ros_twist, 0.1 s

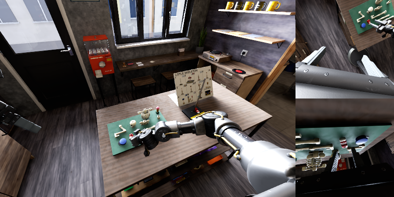R 569 -52 72, 64 29 -71, -41 91 0, 40. L 457 298 442, 23 -13 -96, -50 -86 0, 110. Base. Camera 133 -22 732, 75 -20 -63, -26 -97 0

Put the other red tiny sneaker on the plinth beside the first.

right_twist: {linear: {x: 0.028, y: 0.011, z: -0.071}, angular: {x: 0.00, y: 0.00, z: 0.00}}
right_gripper: {position: 0.040}
left_twist: {linear: {x: 0.000, y: 0.000, z: 0.000}, angular: {x: 0.00, y: 0.00, z: 0.00}}
left_gripper: {position: 0.110}
cmd_vel: {linear: {x: 0.000, y: 0.000}, angular: {z: 0.00}}
